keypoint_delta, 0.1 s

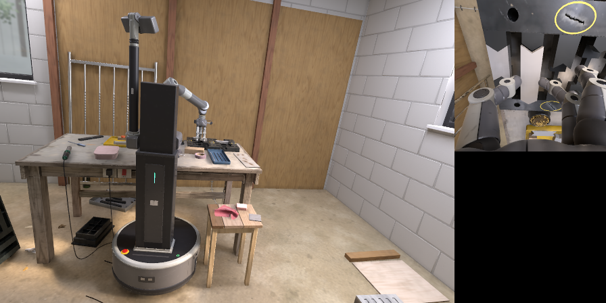R -193 539 2229, -4 100 -1, 18 0 -98, 32, tips 0 -29 175, 30 94 176, 0 26 177, -30 96 176. Base. Camera 600, 3 28 96, 99 -11 0

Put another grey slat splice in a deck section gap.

R498502500507500486502500515t500513496i500500500m500480493r500500500 B500500500
